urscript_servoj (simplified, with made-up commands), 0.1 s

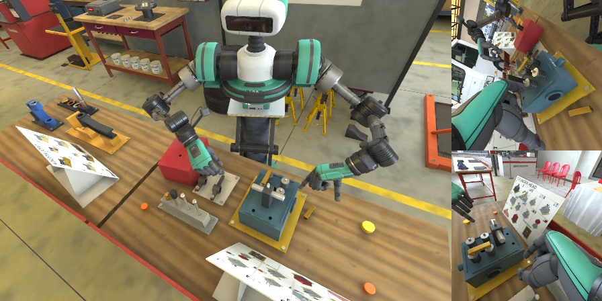R joints 52 52 -39 115 78 -66 39, 477 -86 1039, -18 50 -85, 94 34 0, 11, tips 15 28 124, 15 66 126, 7 44 74, -10 40 66, -22 39 59. L joints 44 54 -24 94 102 -84 -88, 508 250 990, 36 -16 -92, 24 97 -7, 72, tips 15 12 123, 15 -105 124, 7 -44 74, -10 -40 66, -21 -39 60. Torso joints 276. Base. Camera 938 73 1647, -66 -19 -73, -17 98 -10
right: servoj([0.9070, 0.9091, -0.6810, 2.0140, 1.3573, -1.1461, 0.6792])
right: rq_move(225)
right: set_thumb([0.015, 0.028, 0.124])
right: set_index([0.015, 0.066, 0.126])
right: set_middle([0.007, 0.044, 0.074])
right: set_ring([-0.010, 0.040, 0.066])
right: set_little([-0.022, 0.039, 0.059])
left: servoj([0.7639, 0.9456, -0.4244, 1.6334, 1.7727, -1.4694, -1.5325])
left: rq_move(64)
left: set_thumb([0.015, 0.012, 0.123])
left: set_index([0.015, -0.105, 0.124])
left: set_middle([0.007, -0.044, 0.074])
left: set_ring([-0.010, -0.040, 0.066])
left: set_little([-0.021, -0.039, 0.060])
set_torso([0.276])
set_base([0.000, 0.000, 0.0000])

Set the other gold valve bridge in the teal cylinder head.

right: servoj([0.9073, 0.9085, -0.6815, 2.0130, 1.3570, -1.1464, 0.6788])
right: rq_move(226)
right: set_index([0.015, 0.065, 0.126])
right: set_little([-0.021, 0.039, 0.058])
left: servoj([0.7153, 0.9776, -0.4343, 1.6356, 1.8238, -1.4661, -1.7398])
left: set_index([0.016, -0.106, 0.124])
left: set_ring([-0.010, -0.040, 0.067])
